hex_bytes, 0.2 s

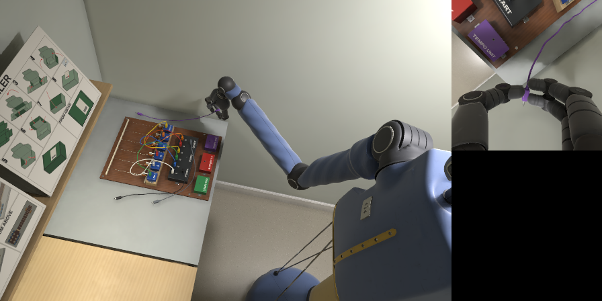R 121 1410 1158, -8 97 22, -63 -22 74, 4, tips 0 -15 159, 15 11 160, -15 12 160. Base. Camera 1557, 10 83 55, 99 -12 0

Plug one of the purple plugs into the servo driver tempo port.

8038E05CE6A18067F5FFF800800800800800800800800800800800800
